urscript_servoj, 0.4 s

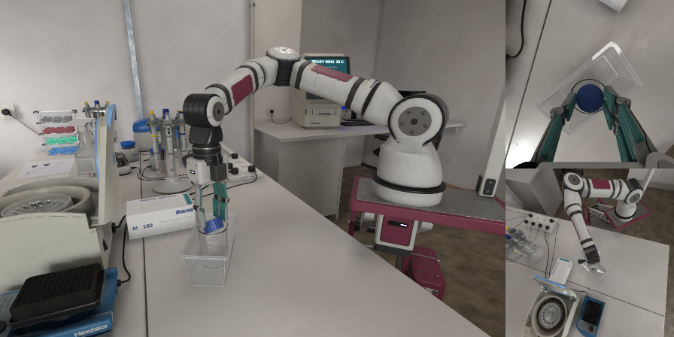R joints -75 -70 -104 105 -73 72 -75, 543 -430 126, -1 1 -100, -94 33 1, 45. Torso joints 408. Camera 1043 -111 431, -88 -37 -30, -39 92 0
servoj([-1.3169, -1.2161, -1.8229, 1.8380, -1.2693, 1.2579, -1.3148])
rq_move(159)
set_torso([0.408])

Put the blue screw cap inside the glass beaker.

servoj([-1.3208, -1.2107, -1.8323, 1.8370, -1.2640, 1.2492, -1.3168])
rq_move(129)
